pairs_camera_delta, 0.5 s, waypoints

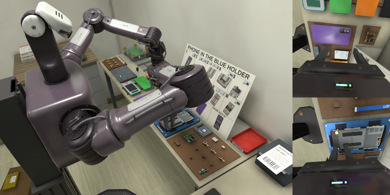R 108 126 982, 12 80 58, 88 -35 31, 21. L 74 -75 1162, 11 81 58, 89 -35 31, 81. Base. Camera 723, -11 -80 -58

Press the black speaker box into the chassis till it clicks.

R: position x=+2 y=+14 z=+9 rotation rx=+0.0 ry=+0.1 rz=+0.0 | L: position x=+0 y=+0 z=+0 | base forward=+0 left=+0 turn_left=+0.0
